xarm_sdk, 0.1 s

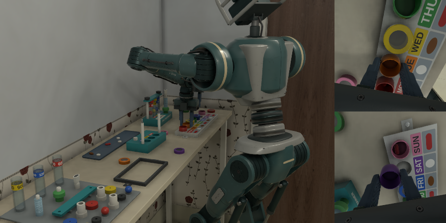R 515 -104 79, 1 0 -100, -85 -53 -1, 37. L 375 60 36, 1 -1 -100, -84 -54 0, 37. Base. Camera -983 1131 557, 79 -56 -26, -58 -81 -1
right.set_servo_cartesian([515.0, -104.3, 79.0, -179.7, -0.2, -57.7])
right.set_gripper_position(288)
left.set_servo_cartesian([375.5, 60.4, 36.3, -179.9, -0.4, -57.4])
left.set_gripper_position(287)
base.move(0.0, 0.0, 0.0)

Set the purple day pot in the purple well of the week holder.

right.set_servo_cartesian([488.4, -107.4, 73.0, -180.1, 0.1, -57.7])
right.set_gripper_position(258)
left.set_servo_cartesian([375.6, 60.4, 34.2, -179.9, -0.5, -57.4])
left.set_gripper_position(403)
base.move(0.0, -0.3, 0.0)
